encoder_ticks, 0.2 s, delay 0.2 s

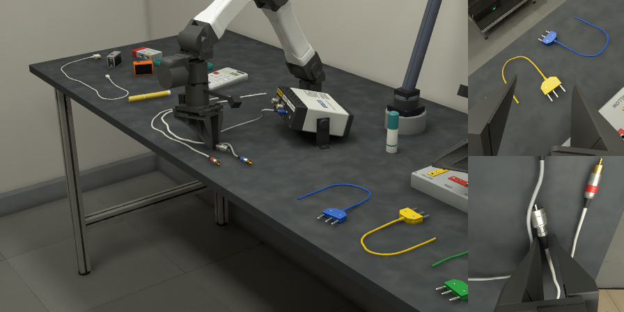R joints 8 31 90 55 84 81, 454 -185 817, 6 11 -99, 95 30 9, 21. L joints -58 -13 144 46 32 66, 292 361 916, 74 -42 -53, -65 -64 -40, 75. Camera 1372 1274 1544, -51 -76 -40, -82 57 -3
2138,2398,3077,2670,3009,2964,21,1384,1895,3689,2567,2411,2796,75

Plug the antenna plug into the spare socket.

2137,2402,3081,2663,3008,2961,21,1384,1895,3689,2567,2411,2796,75
